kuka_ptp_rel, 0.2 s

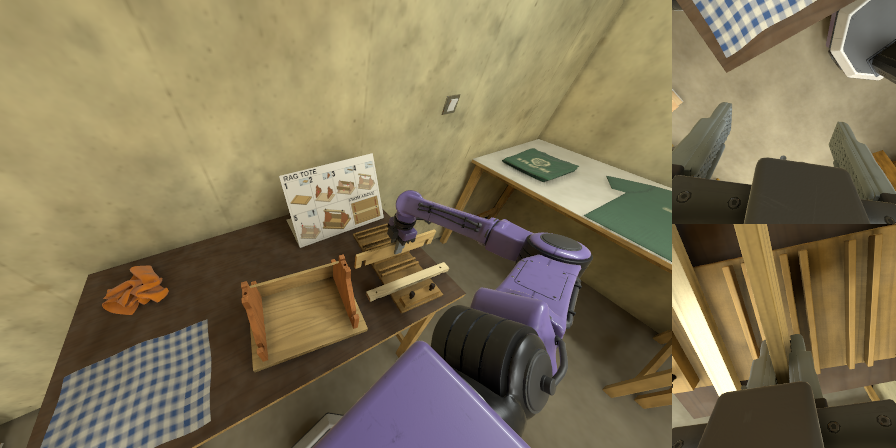R joints 142 100 26 97 -71 -93 -44, 396 -548 92, 0 1 -100, 96 -28 0, 14. L joints 106 102 92 131 -31 -134 30, 330 400 299, 0 0 -100, -77 -64 0, 94. Torso joints 825. Base. Head -38 44. Camera 115 -51 725, 57 -44 -69, -61 -79 0

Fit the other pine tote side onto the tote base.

R: PTP_REL {A1 -5.28, A2 9.24, A3 12.03, A4 9.17, A5 2.34, A6 -12.25, A7 6.16}
R: GRIP(0.0)
L: PTP_REL {A1 0.00, A2 -0.05, A3 -0.12, A4 -0.16, A5 -0.15, A6 0.11, A7 -0.19}
